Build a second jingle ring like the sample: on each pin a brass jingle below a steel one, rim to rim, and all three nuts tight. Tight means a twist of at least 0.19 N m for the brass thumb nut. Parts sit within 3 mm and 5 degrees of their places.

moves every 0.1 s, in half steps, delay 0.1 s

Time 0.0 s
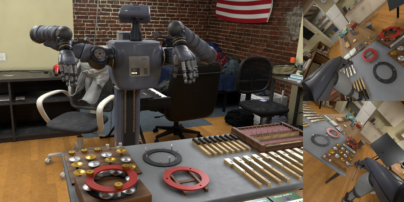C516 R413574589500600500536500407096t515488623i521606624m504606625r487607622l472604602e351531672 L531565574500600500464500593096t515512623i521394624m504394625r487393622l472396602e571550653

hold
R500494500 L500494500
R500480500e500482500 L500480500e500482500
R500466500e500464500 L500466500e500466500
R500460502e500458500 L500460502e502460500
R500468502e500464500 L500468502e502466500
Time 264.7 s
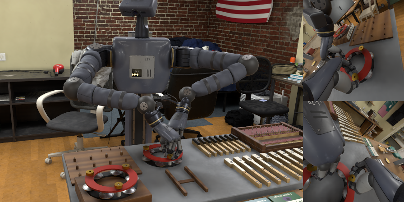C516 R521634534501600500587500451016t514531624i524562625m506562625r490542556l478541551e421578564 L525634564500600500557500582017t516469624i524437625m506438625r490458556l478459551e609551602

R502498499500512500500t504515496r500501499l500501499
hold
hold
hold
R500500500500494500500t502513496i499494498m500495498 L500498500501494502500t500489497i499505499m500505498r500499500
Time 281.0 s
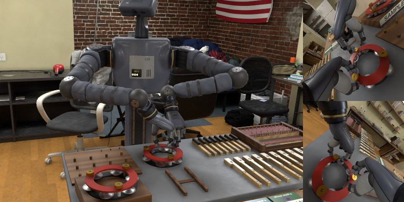C516 R513626540500600500598500519031t515524624i524570626m506570625r490540566l478539559e418576564 L524635564500600500469500595027t515474624i524432625m507432625r490460566l479461560e595566588

R487500510501462502500
R487500510501464502500
R489498509500464500500
R489498509500464500500
R487500510500464500500
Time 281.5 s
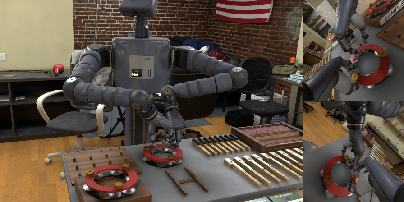C516 R510625542500600500586500552031t515524624i524570626m506570625r490540566l478539559e422577564 L524635564500600500469500595027t515474624i524432625m507432625r490460566l479461560e595566588

R487502510500464500500e519490494
R486504508501464502500
R486502508501464502500
R489502509500464500500
R489502509500464500500
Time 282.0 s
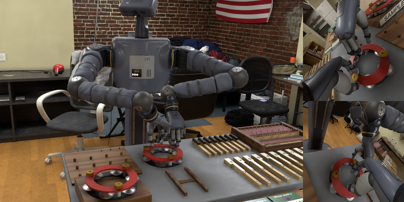C516 R506626545500600500560500580031t515524624i524570626m506570625r490540566l478539559e428576563 L525635564500600500469500595027t515474624i524432625m507432625r490460566l479461560e595565588

R487502510501462502500
R487504510501462502500
R489504509500464500500
R489504509500464500500
R487502510500464500500
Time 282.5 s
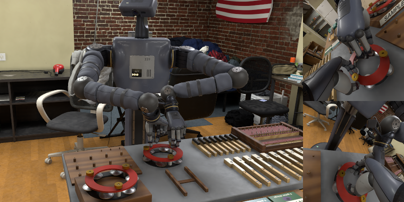C516 R503627547500600500532500595031t515524624i524570626m506570625r490540566l478539559e432575563 L525635564500600500469500595027t515474624i524432625m507432625r490460566l479461560e595565588

R487502510500464500500
R487504510499464503500e516488497
R489504509501464502500
R489502509500464500500e514484496
R487502510500464500500e510474494
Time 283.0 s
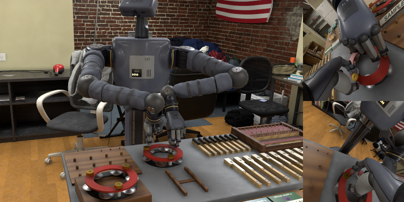C516 R499628550500600500494500600031t515524624i524570626m506570625r490540566l478539559e437573562 L525635564500600500469500595027t515474624i524432625m507432625r490460566l479461560e595565588

R489504509500466500500e509478496
R490506506500472500500e510486498
R493506505501482502500e508486499
R497504503500490500500e507490497
R498502501500496500500e504496498
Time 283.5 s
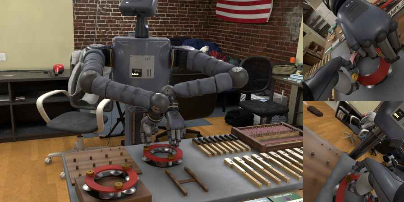C516 R497629552500600500470500595031t515524624i524570626m506570625r490540566l478539559e439568561 L525635564500600500469500595027t515474624i524432625m507432625r490460566l479461560e595566588

hold
hold
hold
R501504502
R500510500
R500516500
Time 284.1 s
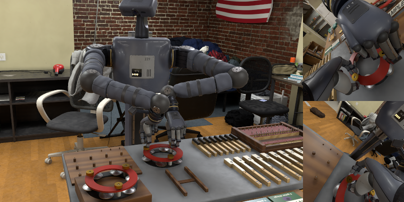C516 R497630552500600500469500595031t515524624i524570626m506570625r490540566l478539559e439569561 L525635564500600500469500595027t515474624i524432625m507432625r490460566l479461560e595565588

R500518500 L498500501
R499516498
R499510498
R500506500
hold
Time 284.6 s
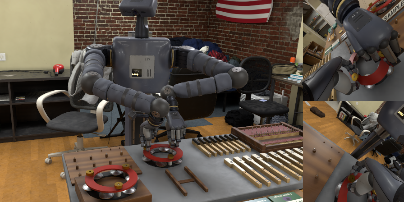C516 R497634552500600500469500595031t515524624i524570626m506570625r490540566l478539559e440571562 L524635564500600500469500595027t515474624i524432625m507432625r490460566l479461560e595565588

hold
hold
Rt500505500i500494500m500495500 Lt500495500i500504500m500505500
hold
Rt500505500i500494500m500495500 Lt500495500i500504500m500505500
Rt500505500i500495500m500495500 Lt500496500i500504500m500504500
